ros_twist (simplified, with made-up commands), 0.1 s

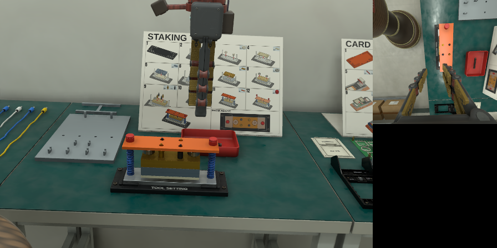R 545 -206 1017, 1 0 -100, 97 22 1, 45. Camera -103 -321 1246, 90 20 -39, 23 -97 4

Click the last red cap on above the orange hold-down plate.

finished: true
